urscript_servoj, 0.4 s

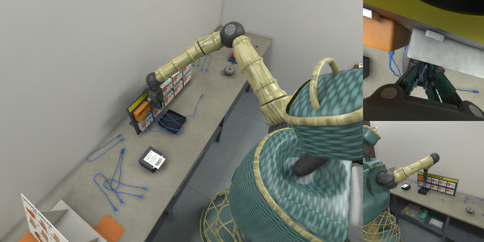R joints 119 36 38 93 -66 -57 42, 816 -275 973, 3 -1 -100, -4 -100 1, 11. Torso joints 710. Base. Camera 228 337 1912, 33 -49 -81, -86 -51 -4
servoj([2.0758, 0.6240, 0.6699, 1.6157, -1.1472, -0.9990, 0.7279])
rq_move(231)
set_torso([0.710])
set_base([0.000, 0.000, 0.0000])

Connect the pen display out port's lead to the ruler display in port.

servoj([2.0840, 0.6243, 0.6631, 1.6269, -1.1631, -0.9822, 0.7423])
rq_move(196)
set_base([0.000, 0.000, 0.0005])
